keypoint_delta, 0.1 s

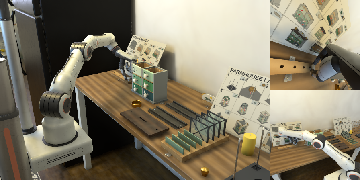R -57 650 1770, 1 94 -34, 100 0 3, 6, tips 21 47 176, 22 85 177, 9 62 95, -14 58 84, -30 57 76. Base. Camera 694, -1 39 92, 100 2 0

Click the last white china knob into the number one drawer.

R501493500504501500493501500t501514496i502486495m500500496r500501497l500501497 B500500500
